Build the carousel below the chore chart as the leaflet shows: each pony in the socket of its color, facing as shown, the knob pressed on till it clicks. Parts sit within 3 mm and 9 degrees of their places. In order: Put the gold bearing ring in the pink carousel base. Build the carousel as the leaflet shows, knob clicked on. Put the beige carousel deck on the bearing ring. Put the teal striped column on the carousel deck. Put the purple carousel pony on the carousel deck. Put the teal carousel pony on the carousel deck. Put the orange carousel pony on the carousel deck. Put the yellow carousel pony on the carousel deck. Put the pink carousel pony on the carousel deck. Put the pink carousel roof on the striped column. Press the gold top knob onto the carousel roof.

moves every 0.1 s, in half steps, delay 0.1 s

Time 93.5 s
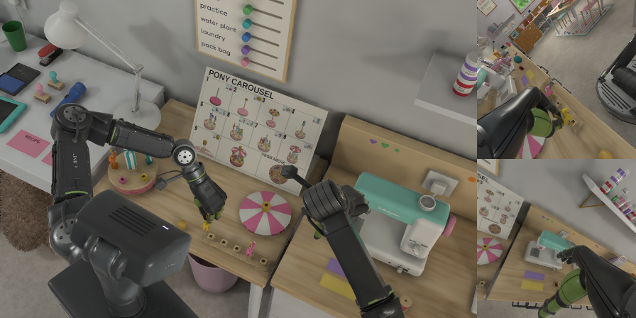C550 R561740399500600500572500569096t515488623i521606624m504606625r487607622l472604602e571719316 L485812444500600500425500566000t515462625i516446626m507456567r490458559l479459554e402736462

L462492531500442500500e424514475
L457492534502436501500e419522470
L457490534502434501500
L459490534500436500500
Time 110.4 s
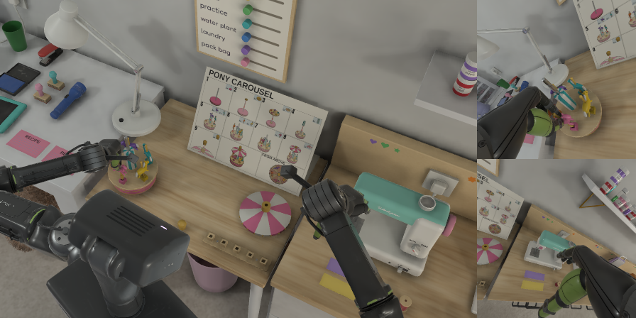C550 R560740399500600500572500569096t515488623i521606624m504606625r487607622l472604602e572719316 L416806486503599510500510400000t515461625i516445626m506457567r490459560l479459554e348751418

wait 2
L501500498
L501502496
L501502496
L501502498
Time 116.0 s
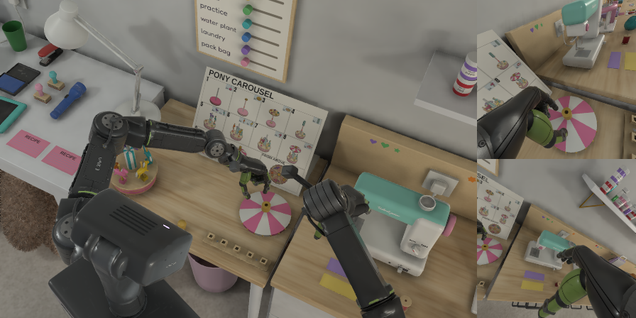C550 R561740399500600500572500569096t515488623i521606624m504606625r487607622l472604602e571719316 L522815469513593466407499464025t515481624i515425626m506457574r490460566l479461560e423745464

hold
hold
L500496500
L500498500
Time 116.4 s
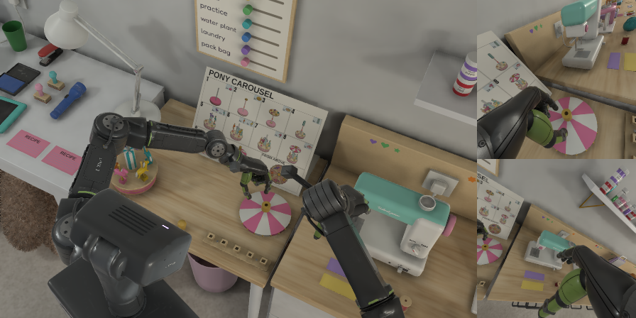C550 R561740399500600500572500569096t515488623i521606624m504606625r487607622l472604602e571719316 L523815469513593466407500464025t515481624i515425626m506457574r490460566l479461560e423746464

L507504496e513498499
L517514492502500501500
L528522489
L531530486
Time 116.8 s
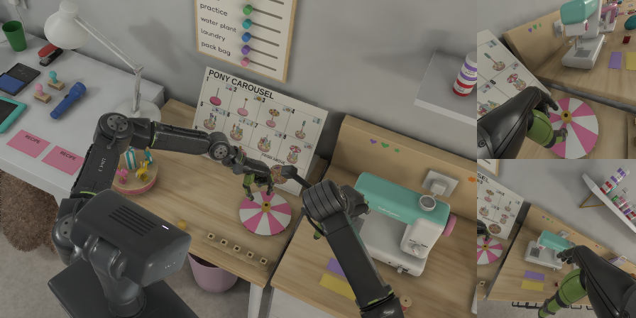C550 R561740399500600500572500569096t515488623i521606624m504606625r487607622l472604602e571719316 L525817468513593467407500464025t515481624i515425626m506457574r490460566l479461560e426745464

L524534490500498500500
L512536493
L503530497
L499522498
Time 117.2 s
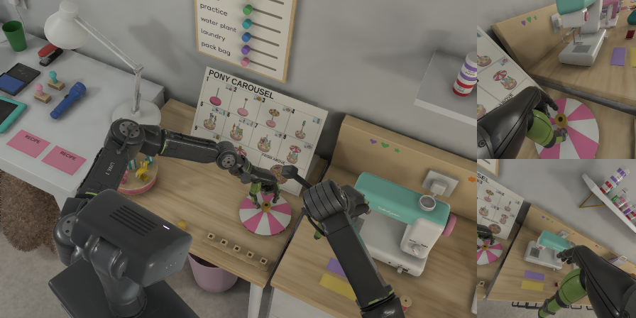C550 R561740399500600500572500569096t515488623i521606624m504606625r487607622l472604602e571719316 L530825467513593467407500463025t515481624i515425626m506457574r490460566l479461560e432750463

L499510498
hold
hold
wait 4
L496496499
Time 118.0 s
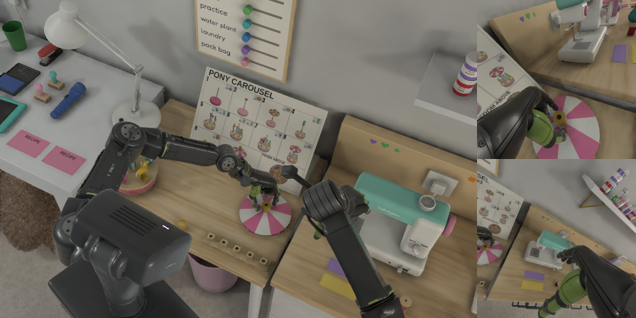C550 R561740399500600500572500569096t515488623i521606624m504606625r487607622l472604602e571719316 L530828467513593467407500463025t515481624i515425626m506457574r490460566l479461560e433752462

hold
hold
hold
L501500496t500495500i500506500
L502500494
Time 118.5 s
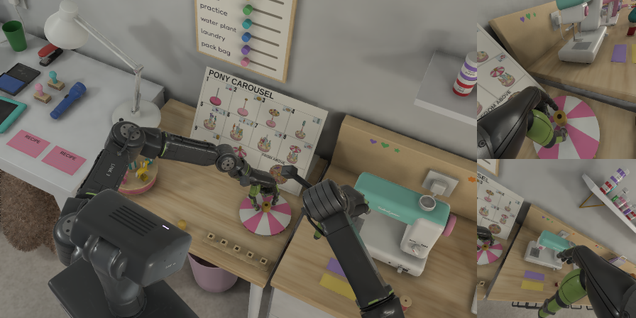C550 R561740399500600500572500569096t515488623i521606624m504606625r487607622l472604602e571719316 L529827467513593467407500463025t515481624i515425626m506457574r490460566l479461560e432752462

Li500506500
Lt500496500i500506500
Lt500497500i500506500
Lt500496500i500506500
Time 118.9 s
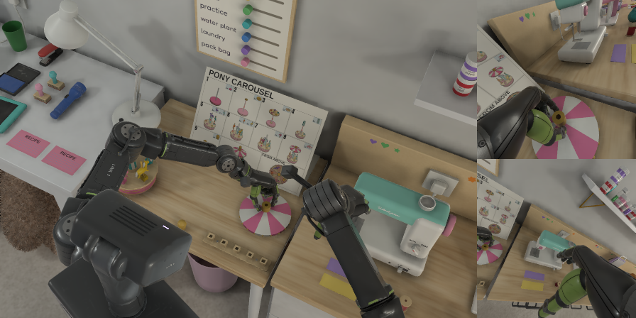C550 R561740399500600500572500569096t515488623i521606624m504606625r487607622l472604602e571719316 L530828466513593467407500463017t515476624i515432626m506457574r490460566l479461560e433752462

Lt500496500i500501499
Lt500499500i501504499
Lt500495499i501508498m500500499r500500499l500499499
Lt500491498i501512497m500500497r500500497l500500497
Lt501489497i502513496l501500497
Lm500500497r500500497l501500497
